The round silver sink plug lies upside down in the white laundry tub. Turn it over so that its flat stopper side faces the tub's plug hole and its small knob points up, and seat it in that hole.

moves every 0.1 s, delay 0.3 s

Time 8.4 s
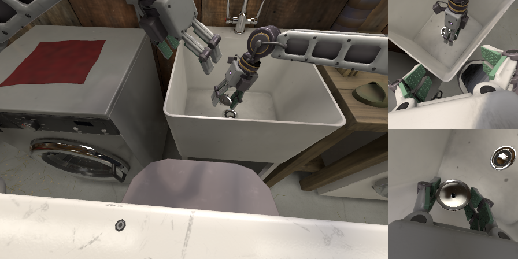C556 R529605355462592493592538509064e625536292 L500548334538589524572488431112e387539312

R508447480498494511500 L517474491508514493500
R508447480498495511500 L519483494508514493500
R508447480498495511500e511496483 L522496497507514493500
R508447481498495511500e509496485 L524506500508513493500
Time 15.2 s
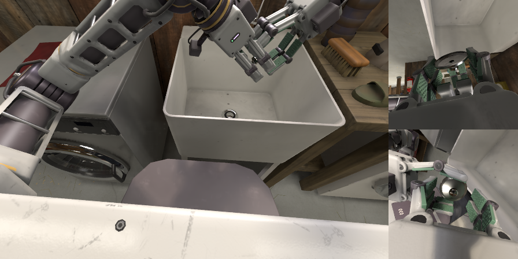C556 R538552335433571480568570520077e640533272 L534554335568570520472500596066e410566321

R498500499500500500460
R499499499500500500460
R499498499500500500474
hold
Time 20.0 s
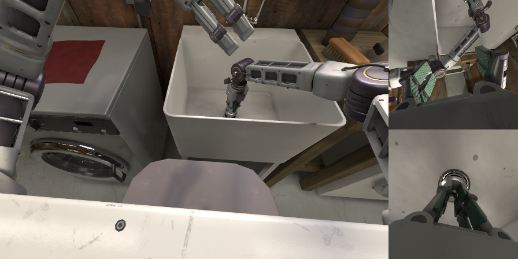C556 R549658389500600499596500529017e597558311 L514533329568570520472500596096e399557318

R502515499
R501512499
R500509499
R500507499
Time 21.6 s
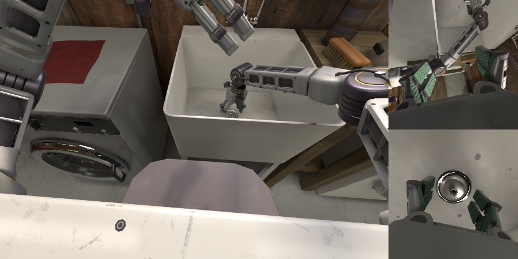C556 R550659389500600500596500529085e597559311 L514533329568570520472500596096e399557318

R500452490
R500453489e510475495
R499453489
R499453489
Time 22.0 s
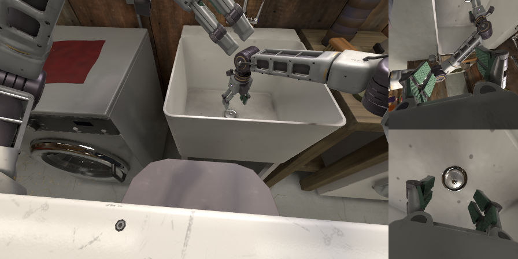C556 R550640387500600500596500529085e604548308 L514533329568570520472500596096e399557318

R499457489
R499472493
hold
hold
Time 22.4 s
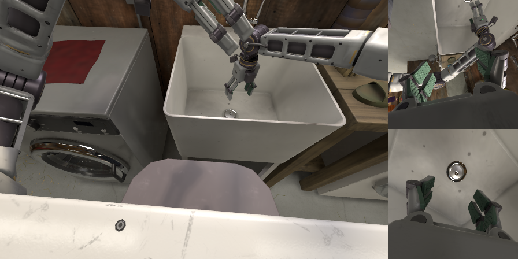C556 R549621382500600500596500529085e609538305 L514533329568570520472500596096e399557318

hold
hold
hold
hold
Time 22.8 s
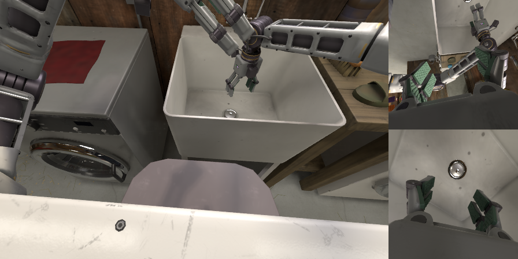C556 R549619382500600500596500529085e610537304 L514533329568570520472500596096e399557318

hold
hold
hold
hold
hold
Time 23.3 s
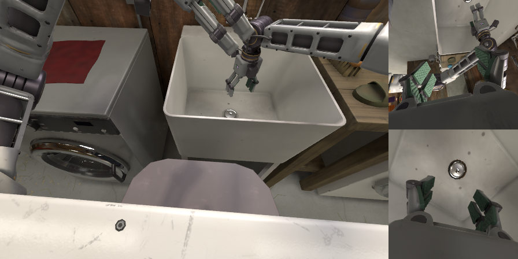C556 R549619382500600500596500529085e610537304 L514533329568570520472500596096e399557318

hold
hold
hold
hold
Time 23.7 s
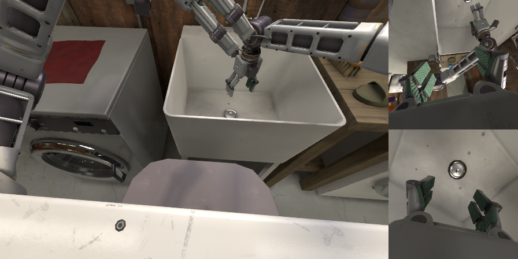C556 R549619382500600500596500529085e610537304 L514533329568570520472500596096e399557318

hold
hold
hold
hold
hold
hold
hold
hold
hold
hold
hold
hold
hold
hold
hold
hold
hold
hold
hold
R500498499
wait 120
done
